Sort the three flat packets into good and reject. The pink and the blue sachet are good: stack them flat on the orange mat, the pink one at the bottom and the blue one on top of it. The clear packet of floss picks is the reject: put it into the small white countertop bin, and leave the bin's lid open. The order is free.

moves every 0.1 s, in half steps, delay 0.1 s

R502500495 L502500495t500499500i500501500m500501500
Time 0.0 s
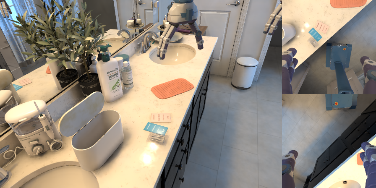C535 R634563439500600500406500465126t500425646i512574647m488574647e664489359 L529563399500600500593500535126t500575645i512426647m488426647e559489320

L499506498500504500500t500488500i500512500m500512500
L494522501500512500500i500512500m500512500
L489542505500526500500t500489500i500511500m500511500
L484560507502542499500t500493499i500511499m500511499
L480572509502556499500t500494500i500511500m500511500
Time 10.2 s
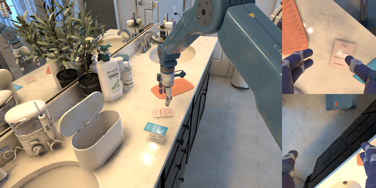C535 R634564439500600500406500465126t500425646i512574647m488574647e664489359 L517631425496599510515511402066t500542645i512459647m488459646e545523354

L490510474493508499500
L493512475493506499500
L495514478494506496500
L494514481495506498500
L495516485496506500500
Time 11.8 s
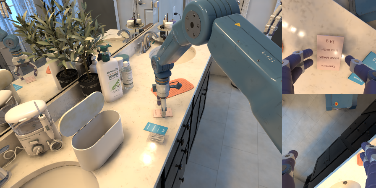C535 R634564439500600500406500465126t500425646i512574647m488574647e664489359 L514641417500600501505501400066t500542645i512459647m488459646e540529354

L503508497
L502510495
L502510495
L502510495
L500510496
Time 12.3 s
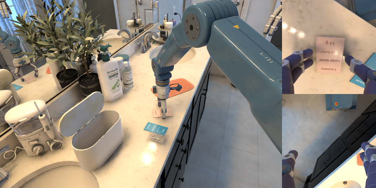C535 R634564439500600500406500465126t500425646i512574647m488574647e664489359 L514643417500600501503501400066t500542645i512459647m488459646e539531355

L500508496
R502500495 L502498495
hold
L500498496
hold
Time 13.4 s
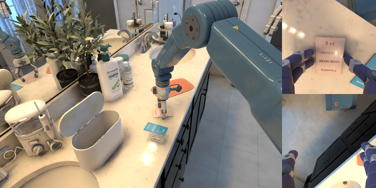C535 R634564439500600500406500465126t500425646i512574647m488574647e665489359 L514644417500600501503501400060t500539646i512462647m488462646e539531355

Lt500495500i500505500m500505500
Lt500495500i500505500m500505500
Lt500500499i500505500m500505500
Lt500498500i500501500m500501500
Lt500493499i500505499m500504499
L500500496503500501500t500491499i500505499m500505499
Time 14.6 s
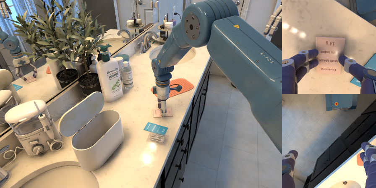C535 R634564439500600500406500465126t500425646i512574647m488574647e665489359 L514644417500600503503503400041t500528645i512471646m488471646e539530355

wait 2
L500496496
L500490496
L501476497503498501500
L503464501
L508456512505494502500
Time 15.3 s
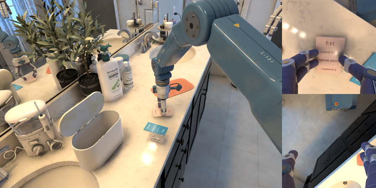C535 R634564439500600499406500465126t500425646i512574647m488574647e665489359 L514642417500600503503503400040t500528645i512471647m488471647e539528354

L512458523506490504500
L516462537508488503500
L521474548511486504500
L526482563515480504500
L531490576519474504500
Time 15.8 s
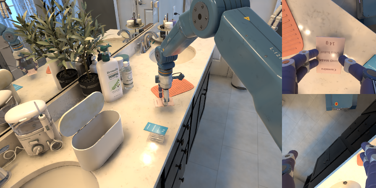C535 R634564439500600500406500465126t500425646i512574647m488574647e665489359 L517633426497600509511509401040t500528645i512471647m488471647e544525354

L536494587524470505500
L540500590525468507500
L539512577519472504500
L534522562516478502500
L527530541511484500500
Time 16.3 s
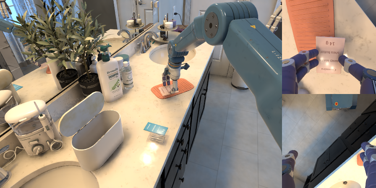C535 R634564439500600500406500465126t500425646i512574647m488574647e665489359 L525633448488596524535527410040t500528645i512471647m488471647e554535362

R500498496 L521536523506488499500
L516542502
L512542484
L509536472496500500500
L509532465
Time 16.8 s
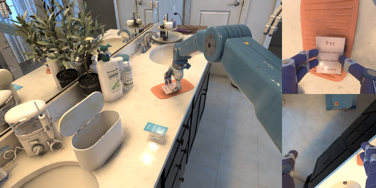C535 R634564439500600500406500465126t500425646i512574647m488574647e665489359 L529639460485594530543534416040t500528645i512471647m488471647e556548366

hold
hold
L508524459
hold
Lt500492498
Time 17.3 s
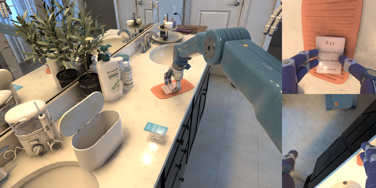C535 R634564439500600500406500465126t500425646i512574647m488574647e665489359 L528639461484594531543535417040t500528645i512471647m488471647e556549366

L511526456t500496499i500504499m500504499
L511522456t500503500i500498500m500498500
L510516458t500509501i500493500m500493500
L508510459t500510501i500492500m500492500
L507500457t500507500i500494500m500494500
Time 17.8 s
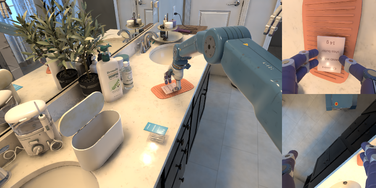C535 R634564439500600500406500465126t500425646i512574647m488574647e665489359 L528639461484594531543535417042t500529645i512471647m488471646e556548366

L503490453491502500500
L493480440491508500500
L484478424489516500500
L470480408486526502500
L461492393481534502500
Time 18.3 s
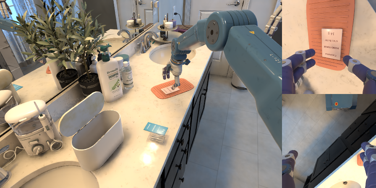C535 R634564439500600499406500465126t500425646i512574647m488574647e664489359 L526630455485594531537534414057t500538645i512464647m488464646e555536363

L455500378477542502500
L450504373474546501500
L448500379474550501500
L446498379476552500500
L449500385479548498500
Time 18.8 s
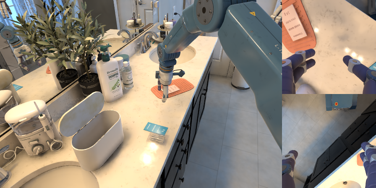C535 R634564439500600499406500465126t500425646i512574647m488574647e665489359 L514629426493598517501517402057t500538645i512464647m488464646e544521352

L450502391481544497500
L455510404484536498500
L462520419487528499500
L471534439489520500500
L477544453491514500500
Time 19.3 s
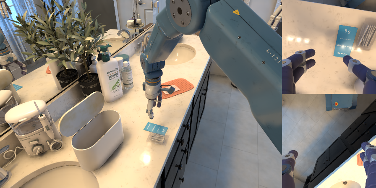C535 R634564439500600500406500465126t500425646i512574647m488574647e665489359 L503631401500600505466505406057t500538645i512464647m488464646e528516339

L487544471496508500500
L493532484
L498516490
hold
hold
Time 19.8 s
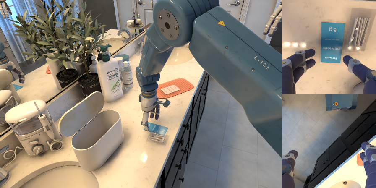C535 R634564439500600500406500465126t500425646i512574647m488574647e665489359 L500641395501600502459502409057t500538645i512464647m488464646e523522339

hold
hold
L499502492
L498506490
L498510490498498501500
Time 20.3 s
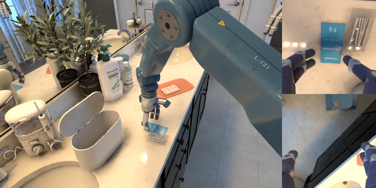C535 R634564439500600500406500465126t500425646i512574647m488574647e665489359 L500641395501600502459502409057t500538645i512464647m488464646e523522339

L499510492
L499508494
L500508496
L499510494
L499510494
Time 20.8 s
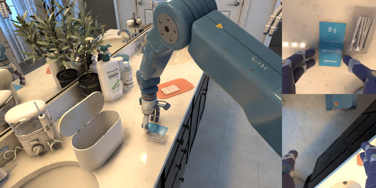C535 R634564439500600500406500465126t500425646i512574647m488574647e664489359 L500644395501600501460501409057t500538645i512464647m488464646e523524340

R502500495 L501498493
hold
L498498495
hold
hold
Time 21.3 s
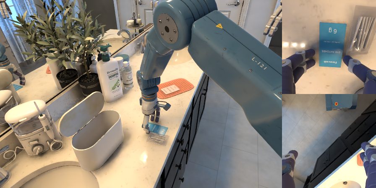C535 R634564439500600500406500465126t500425646i512574647m488574647e665489359 L500644395501600501460501409057t500538645i512464647m488464646e523524340

hold
Lt500495500i500505500m500505500
hold
Lm500505500
Lt500495500i500505500m500505500
Li500505500m500505500
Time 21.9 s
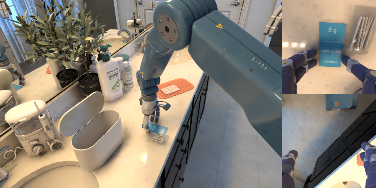C535 R634564439500600500406500465126t500425646i512574647m488574647e665489359 L500644395501600501460501408049t500534645i512468647m488468647e523524340

Lt500495500i500505500m500505500
Lt500495500i500505500m500505500
Li500505500m500505500
Lt500501500i500505500m500499500
Li500505500m500499500
Li500505500
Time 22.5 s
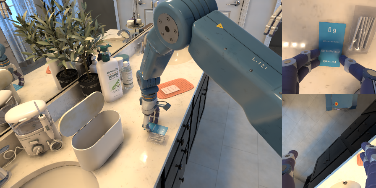C535 R634564439500600500406500465126t500425646i512574647m488574647e665489359 L500644395501600501460501409038t500529645i512474647m488474647e523524340

Li500506500
Li500506500
Li500506500
Li500507499
Li500507499
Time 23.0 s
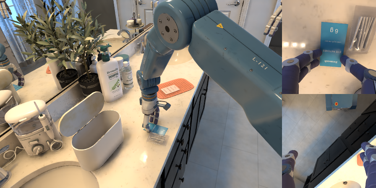C535 R634564439500600500406500465126t500425646i512574647m488574647e665489359 L500644395501600501460501408039t500532645i512478647m488473647e523524340

Li500507499
Li500505500
Lt500498500i500502500m500502500
Lt500494499i500504498m500505499
Lt500489498i500507497m500508498
Lt500488497i500508497m500508498
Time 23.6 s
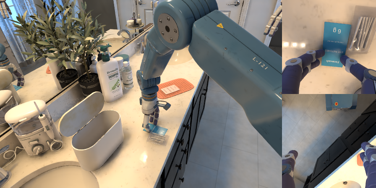C535 R635564439500600500406500465126t500425646i512574647m488574647e665489359 L500644395501600501460501408036t500531645i512483647m488474647e523524340

hold
hold
Lm500501500
hold
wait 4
L497502493503500501500
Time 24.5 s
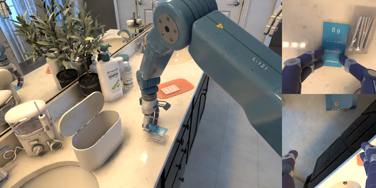C535 R634564439500600500406500465126t500425646i512574647m488574647e665489359 L500644395501600501460501408031t500529645i512482647m488482645e523524340

hold
L497502493502500499500
hold
hold
hold
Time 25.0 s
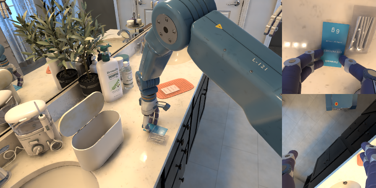C535 R635564439500600500406500465126t500425646i512574647m488574647e665489359 L500644394502600503459503409031t500529645i512481647m488482645e522524339

L500498496
L501496497
L502492504
L503488507
L507484510
L509482511
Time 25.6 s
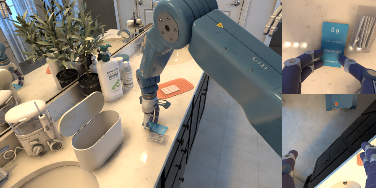C535 R634564439500600500406500465126t500425646i512574647m488574647e665489359 L501643397501600503459503409030t500528645i512480648m488482645e523523340

L509480511
L507482510
L502488504
hold
hold
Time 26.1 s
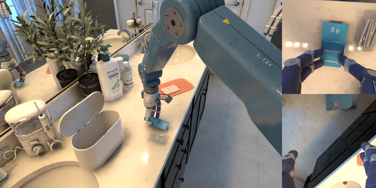C535 R634564439500600500406500465126t500425646i512574647m488574647e665489359 L503639400501600503459503409030t500528645i512480648m488482645e526522342

hold
hold
L505488507501496502500
L511476524503492501500
L518470545505482502500
L522470560508472503500
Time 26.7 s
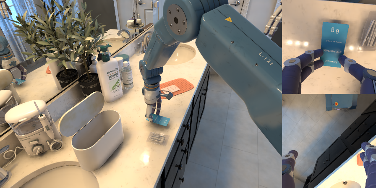C535 R634564439500600500406500465126t500425646i512574647m488574647e665489359 L504637404501600504463504407030t500528645i512480648m488482645e528521343

L529476575511462504500
L533482584515456504500
L537490593519448503500
L539494597521444502500
L542498600524442500500
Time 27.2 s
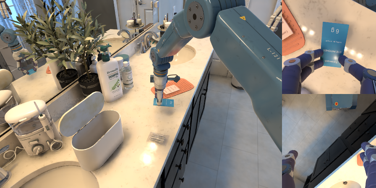C535 R634564439500600500406500465126t500425646i512574647m488574647e665489359 L511632427494599514500514401030t500528645i512480648m488482645e540524352

L542500600525442498500
L540508585520450496500
L538520566514460496500
L532530547509470496500
L525536533505478498500
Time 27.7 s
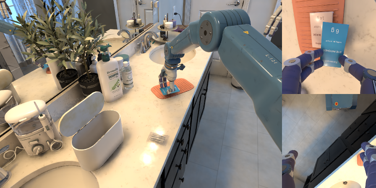C535 R634564439500600500406500465126t500425646i512574647m488574647e665489359 L521635451487596525543528414030t500528645i512480648m488482645e550537362

L518540505
L514544483
L512538468495500498500
L512532462
hold
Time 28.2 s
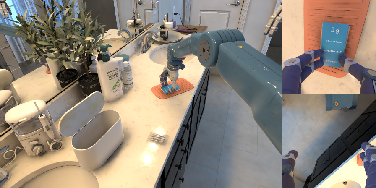C535 R634564439500600500406500465126t500425646i512574647m488574647e665489359 L523639459485595529549532419030t500528645i512480648m488482645e552550366

hold
L512526458
hold
hold
L511530451
